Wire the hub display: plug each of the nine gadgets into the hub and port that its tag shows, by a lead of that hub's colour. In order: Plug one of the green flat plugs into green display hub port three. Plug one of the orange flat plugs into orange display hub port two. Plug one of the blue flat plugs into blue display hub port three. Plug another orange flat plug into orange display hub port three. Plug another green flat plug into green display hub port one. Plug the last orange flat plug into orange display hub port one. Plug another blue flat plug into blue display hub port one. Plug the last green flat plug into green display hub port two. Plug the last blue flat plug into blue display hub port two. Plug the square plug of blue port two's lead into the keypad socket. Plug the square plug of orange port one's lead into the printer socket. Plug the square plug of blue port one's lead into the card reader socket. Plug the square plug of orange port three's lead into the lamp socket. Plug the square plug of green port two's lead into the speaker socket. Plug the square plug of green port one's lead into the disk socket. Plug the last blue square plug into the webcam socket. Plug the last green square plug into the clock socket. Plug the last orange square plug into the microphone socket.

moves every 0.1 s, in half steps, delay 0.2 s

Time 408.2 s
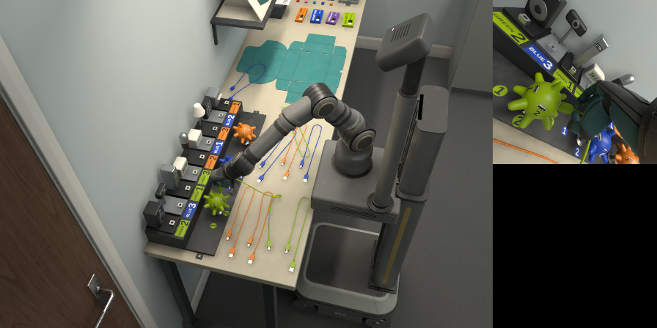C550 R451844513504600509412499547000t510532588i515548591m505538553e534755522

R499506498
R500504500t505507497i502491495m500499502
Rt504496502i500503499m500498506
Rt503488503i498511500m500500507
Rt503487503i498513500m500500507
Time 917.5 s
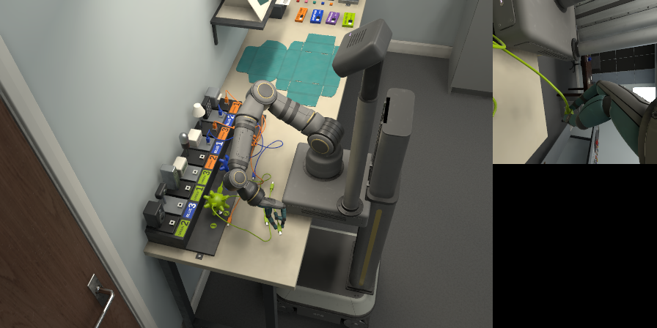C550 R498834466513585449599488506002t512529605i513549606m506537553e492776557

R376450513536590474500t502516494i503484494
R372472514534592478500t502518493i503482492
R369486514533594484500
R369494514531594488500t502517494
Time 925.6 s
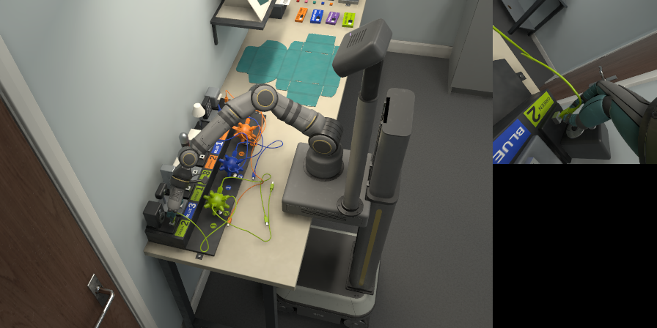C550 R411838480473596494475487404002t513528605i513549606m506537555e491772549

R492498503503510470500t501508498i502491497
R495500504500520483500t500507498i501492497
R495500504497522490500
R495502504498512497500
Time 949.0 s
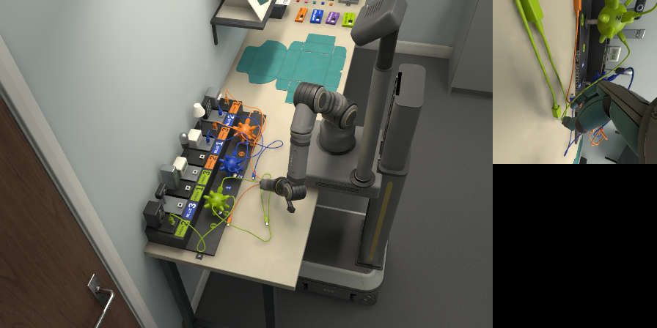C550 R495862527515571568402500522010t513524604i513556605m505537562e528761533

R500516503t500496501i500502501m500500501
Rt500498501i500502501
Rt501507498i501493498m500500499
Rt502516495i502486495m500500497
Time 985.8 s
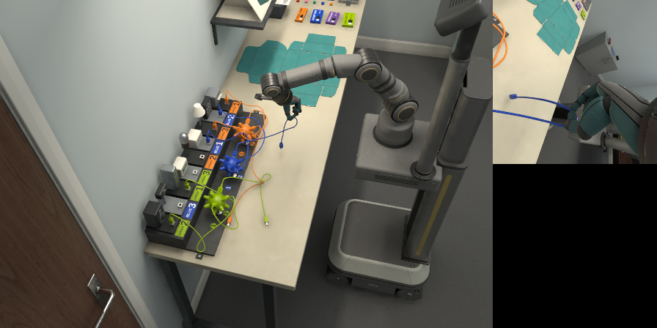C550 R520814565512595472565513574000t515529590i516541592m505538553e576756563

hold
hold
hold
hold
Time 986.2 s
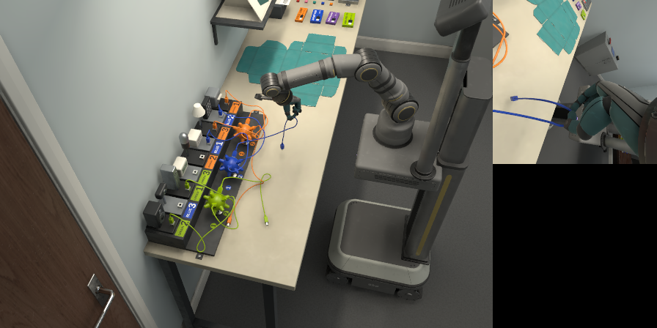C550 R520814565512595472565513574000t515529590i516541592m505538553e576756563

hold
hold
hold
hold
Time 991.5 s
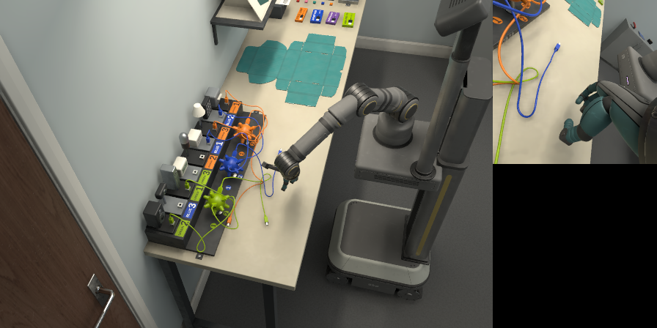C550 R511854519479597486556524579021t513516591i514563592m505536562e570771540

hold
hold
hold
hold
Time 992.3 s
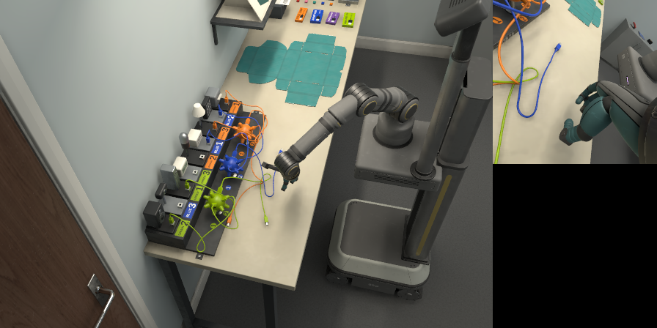C550 R511854519479597486556524579021t513516591i514563592m505536562e570771540

hold
hold
hold
hold
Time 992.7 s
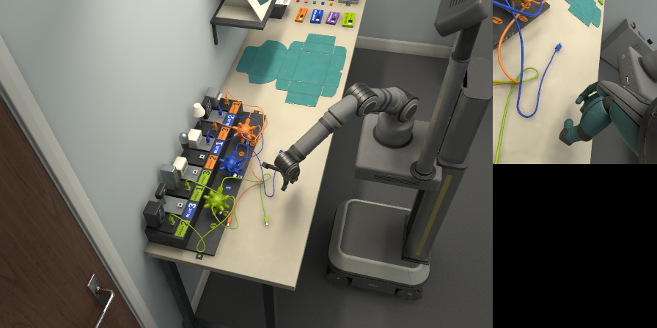C550 R511854519479597486556524579021t513516591i514563592m505536562e570771540

hold
hold
hold
hold
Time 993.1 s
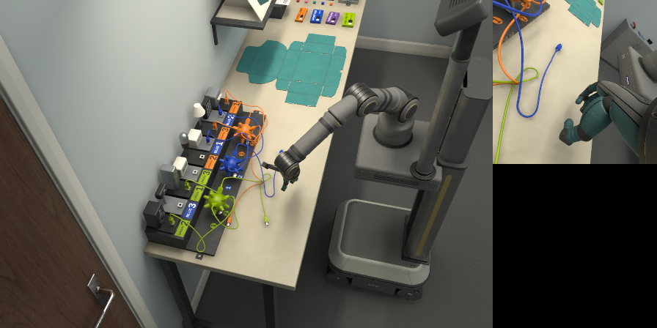C550 R511854519479597486556524579021t513516591i514563592m505536562e570771540

hold
hold
hold
hold
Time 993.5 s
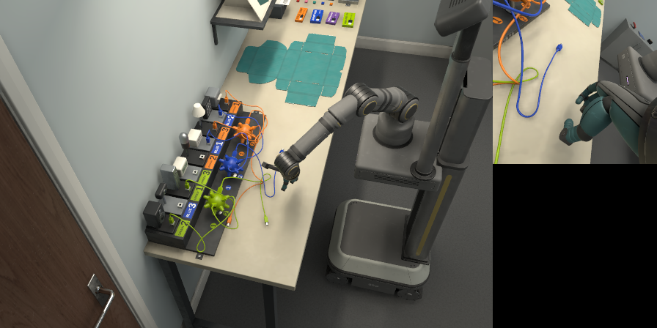C550 R511854519479597486556524579021t513516591i514563592m505536562e570771540

hold
hold
hold
hold
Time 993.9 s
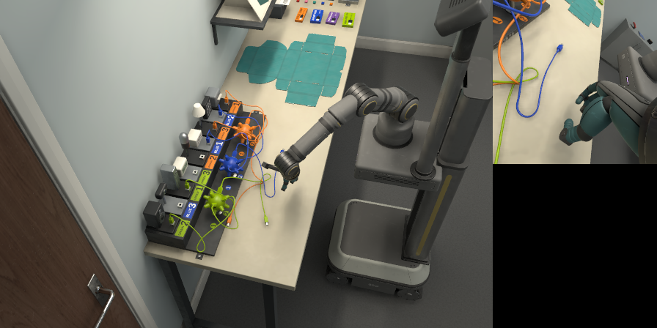C550 R511854519479597486556524579021t513516591i514563592m505536562e570771540

hold
hold
hold
hold
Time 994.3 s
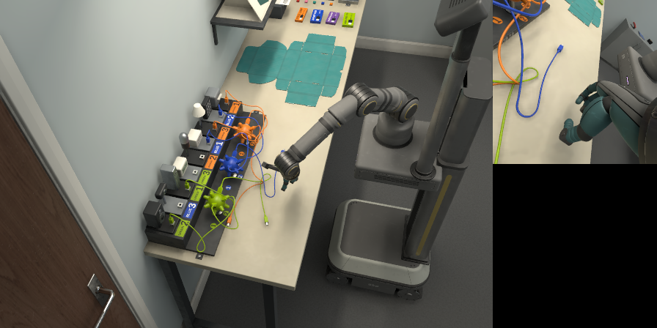C550 R511854519479597486556524579021t513516591i514563592m505536562e570771540

hold
hold
Rt501500501i500501502
Rt501496507i499507509
Rt501486513i499517513
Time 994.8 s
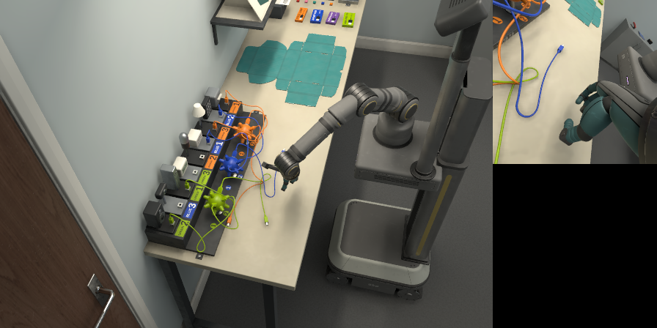C550 R511854519479597486556524579021t513516591i514563592m505536562e570771540

Rt501478511i499522509
Rt501479505i501517503
Rt498488500i501509499
Rt498494499
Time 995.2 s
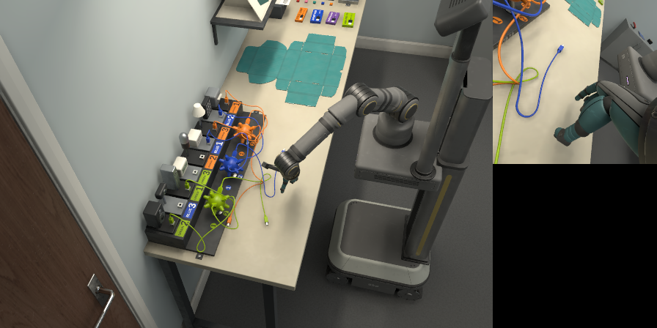C550 R511854519479597486556524579049t515499604i512584605m505536562e570771540

hold
hold
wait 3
R498490521510486497500t500507501i500497501
R496482542521470495500t500513501i500492501
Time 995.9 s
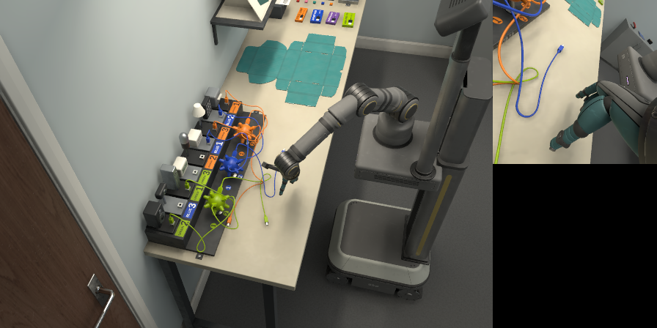C550 R511854519479597486556524579060t513490603i513587604m505536562e570771540

R493476565535448490500t500515501i500488501
R492476575545432484500t500513500i500490499
R490478579551420478500t500513500
R491484576552414472500t500514500i500494499
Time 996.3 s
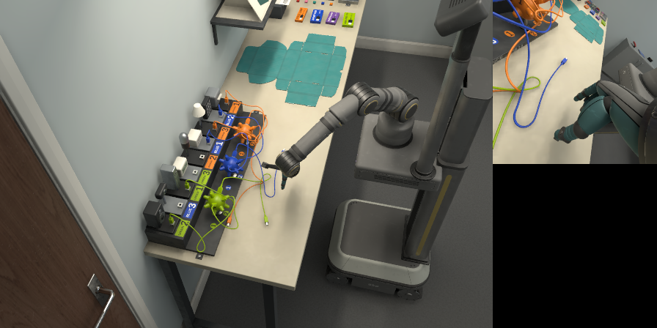C550 R510852526484598494542513590041t513503605i513576607m505536562e571771539

R490490571550414466500t500512500i500490500
R491494569546414461500t500505500i500487500
R491496569544414455500t500502500i500490500
R492498567541414451500t500502500i500495500
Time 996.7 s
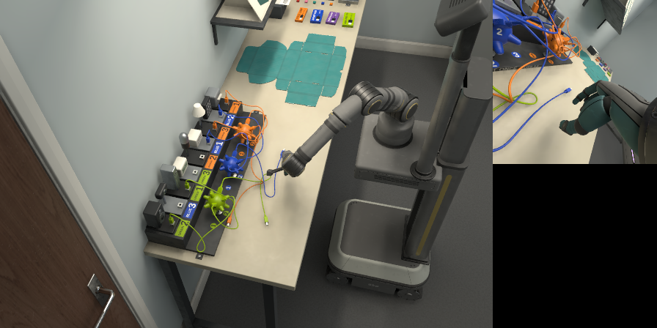C550 R509850538497599516498484599021t513518605i513566605m505536562e573769538

R492502567538416447500t500501500
R493502569535420443500t500506499i500494499m500500498
R491504573533422436500t500501500i500499500m499500500
R492504577529426432500t500504499i500495499m500500499
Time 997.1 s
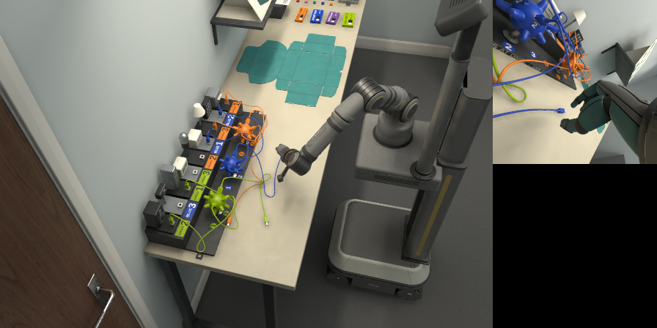C550 R508850549509592539448471581016t513519605i513559605m505536562e575766539

R492512580526432434500t500499500i500502500m500500501
R494520576520442439500
R496534560515458452500
R497544540509474469500
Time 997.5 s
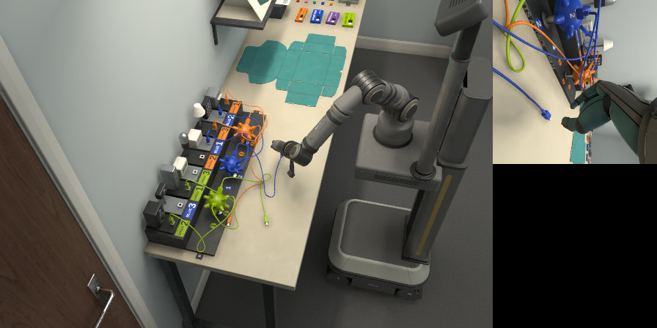C550 R508850561521578559414486549012t513522604i513557605m505536562e576763544

R498540521
R500530510
R499516506
hold
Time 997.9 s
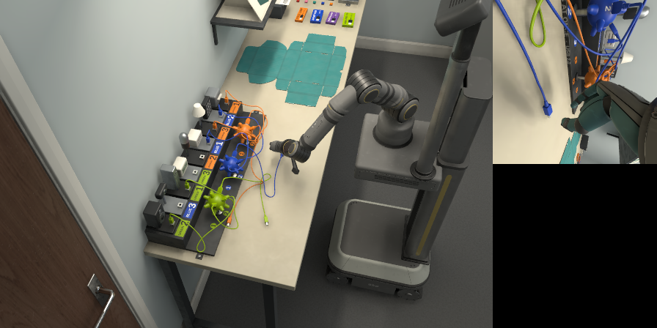C550 R507856568525571566406499535014t513521604i513558605m505536562e573764546

hold
hold
hold
R503520500497498500500
R504538499
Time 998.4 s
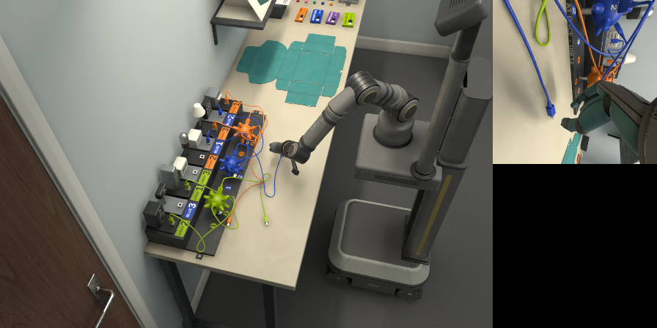C550 R507858568525571566406500535014t513521604i513558605m505536562e572765546

R504548499
R502546499498498501500
R502538499
R500528500
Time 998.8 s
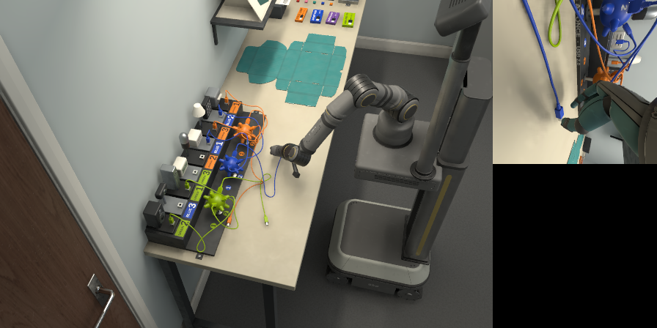C550 R508863568524571566406500534014t513521604i513558605m505536562e571767545

R501516502
R500508503t500502500i500499500
Rt500504500i500497500
hold
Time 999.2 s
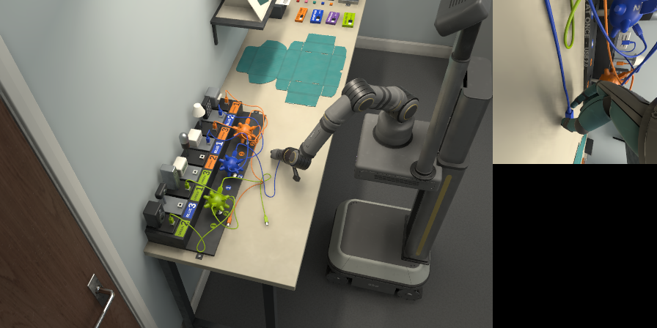C550 R508867567523572566406500534014t513521604i513558605m505536562e569770543

Rt501504500i500496500
Rt501504500i500496500
Ri500496500
R501502502t501504500i501495500
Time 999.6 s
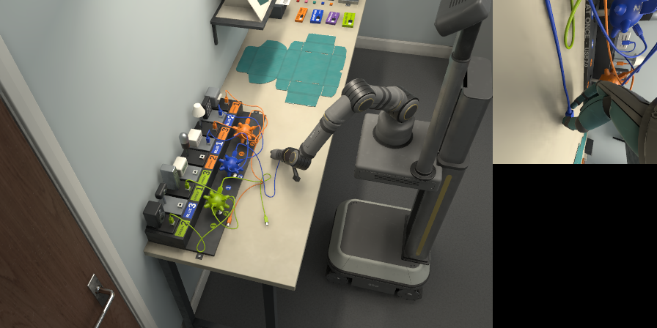C550 R508867567523572566406500534009t512525604i513556605m505536562e569770543

Rt501504500i501495500
Rt501504500i501494500
Rt501504500i501493500
Rt500504500i501492499
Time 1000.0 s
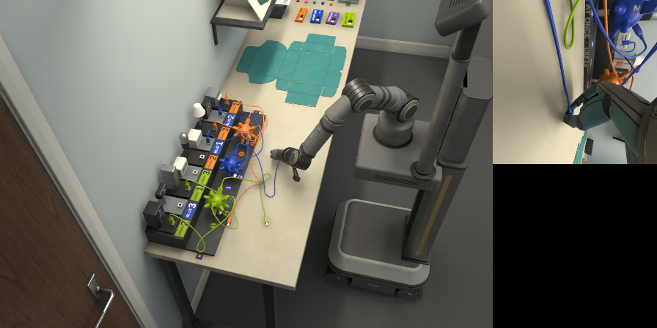C550 R507867567523572566406499534004t512528604i513554606m505536562e569770543

R502504503499500498500t500502499i501494498
Rt501508497i502487496m500500498
Rt502515494i503482493m500500497
R502502503t502517493i504480492
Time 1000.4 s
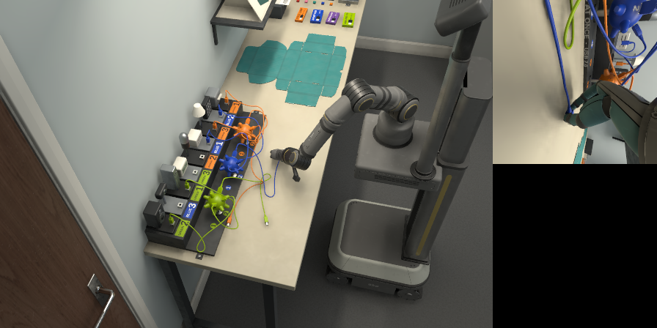C550 R507867567523572566406499534002t512530605i513552606m505536562e569770543

R502498503i504480492m500500497
R503494500m500500497
R502492496t503515494
R503480498i493487494m500500497
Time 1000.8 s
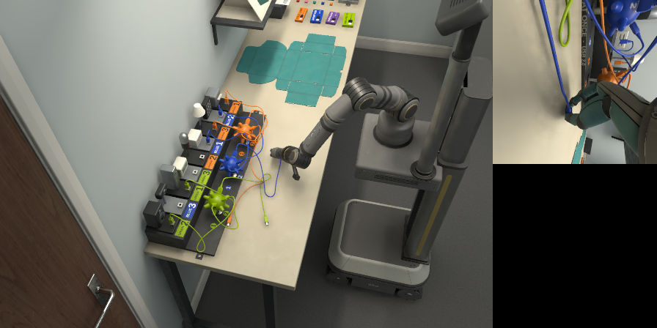C550 R507866568523572566406499534000t510532603i522548605m505537559e569770543

R503454500
R501430502t508510497i494489495m500500498
R500430503t508506499i499490496m500500498
R500442503t507506499i501491497
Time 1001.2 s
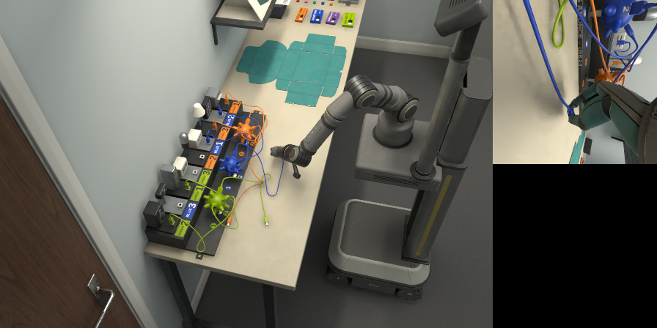C550 R508862567523572566406500534000t505532603i515549606m505537555e571767544

R500462503t504508498m500501498
Rt502509497
Rt501509497
hold
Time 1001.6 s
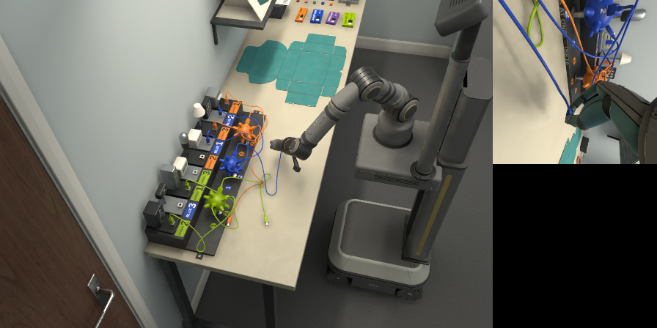C550 R508853568523572565406500534002t509529604i514549606m505537553e575762547

hold
R506476505495494496500
R511452509487484492500
R517434513474468484500
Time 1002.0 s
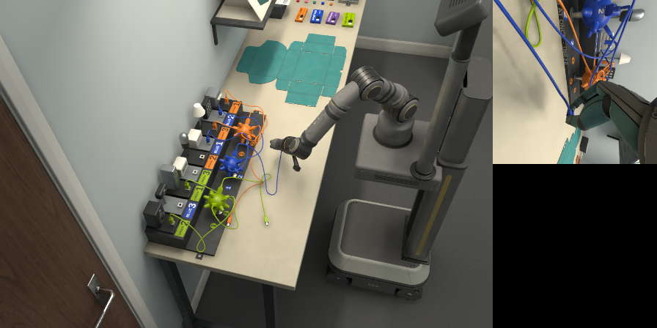C550 R508853568524572565406500534002t508529604i514549606m505538553e575762548

R518432514464454477500t502508498i501492497m500500501
R517440513461446477500t501509498i501491497
R513448511462446478500t501511497i501489496
R510458507467450485500t501513496i502488496m500500499
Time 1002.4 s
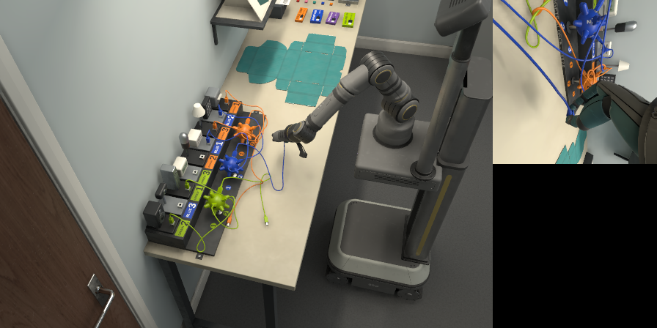C550 R510844569520579559402512516002t508529604i514549605m505538553e583753555

R509464509471456487500t501514495i502486495
R507470507476460490500t504509497i501491497
R506474508479464491500t505506499i499494498
R506478505481466494500i500494498m500500501
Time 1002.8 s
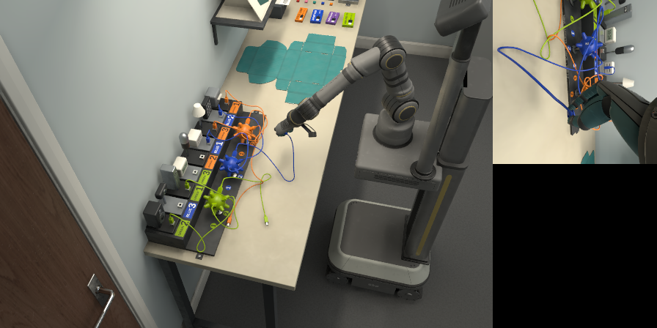C550 R512838570513587548403522487000t504531603i515548605m505538553e593747565

R504480505481468494500
R504480505484468495500
R504482505484468495500
R504482505485468496500
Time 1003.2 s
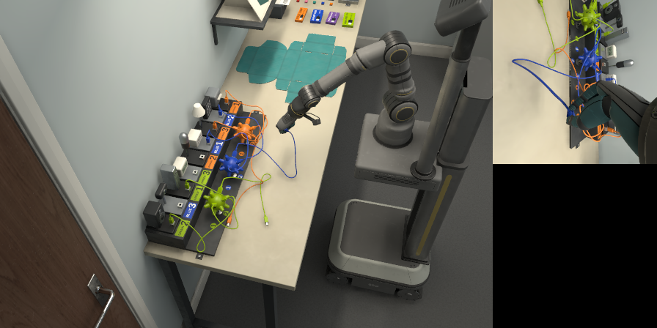C550 R513834570508591540408523467002t507529604i514548606m505538553e598745569

R506480505485468496500
R506480505483466497500
R506478505483464497500
R504476505482460499500
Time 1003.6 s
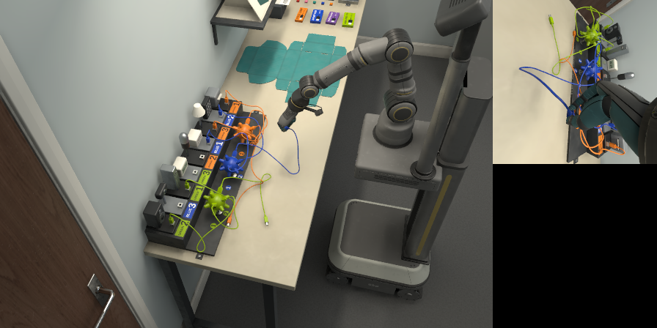C550 R513832570504594534416522451002t507529604i514548606m505538553e601745571

R504472505480454500500
R505466506478448501500
R506460508477440502500
R507454510476436505500
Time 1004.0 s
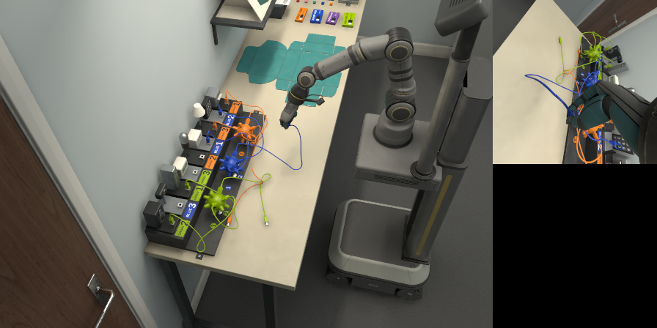C550 R514828571499597525429517432002t507529604i514548606m505538553e602744572

R505450511478434506500t503509497i501492497
R504450509481442509500t503510497i501491497
R504454509486454508500t502512496i501489496
R502464506491472504500t503510497i501491497m500500499
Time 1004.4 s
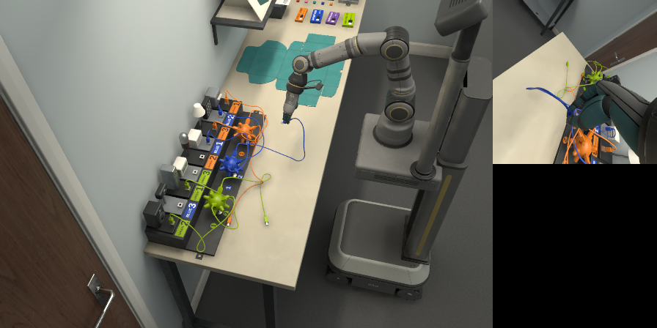C550 R515821571491599511456506411001t507529604i514549606m505538553e600745574

R502474506t504507498i501493497
Rm500500501
Ri501493498m500500501
hold
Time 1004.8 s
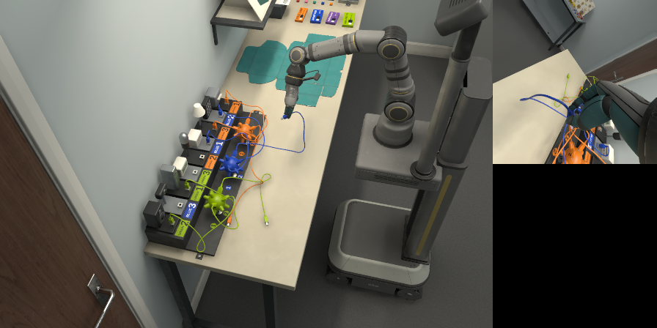C550 R515815572487599504470500405001t506530604i514549605m505538553e598745576

R498498501
hold
hold
hold
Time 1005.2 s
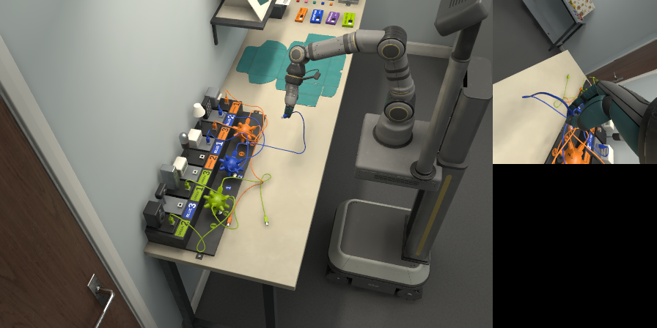C550 R515815572487599504470500404001t507530604i514549606m505538554e598745576

hold
B503504500
B508512500
B513521500
B518529500
B523536500
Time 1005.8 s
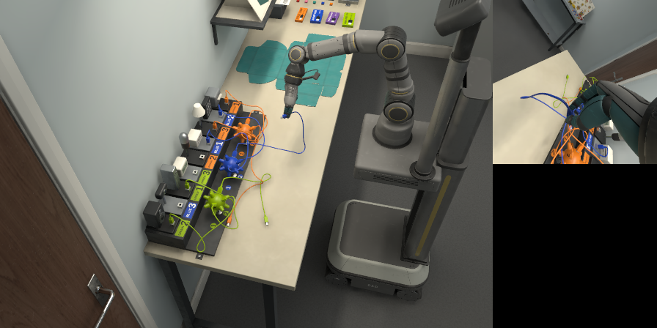C550 R514815571487599504470500404001t507530604i514549606m505538554e596745574

B528543500
B532548500
B534553499
B536556499
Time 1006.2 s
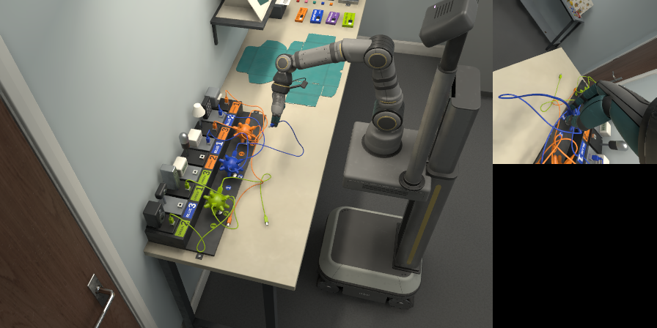C550 R501815559487599504470500404001t507530604i514549606m505538554e583745563

B538558500
B538559500
B538559500
B536557500
